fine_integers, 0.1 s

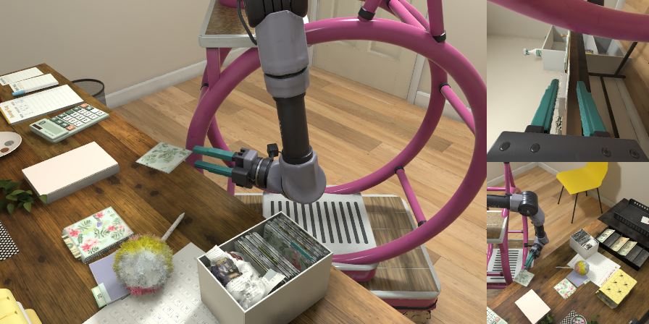R 332 295 1, 94 -35 0, 0 0 -100, 30. Camera 195 1078 560, 4 -81 -59, -100 -3 -1
33188,29471,97,-10149,14673,-14682,3002

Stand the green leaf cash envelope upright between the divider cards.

33588,29242,110,-10160,14678,-14672,3002
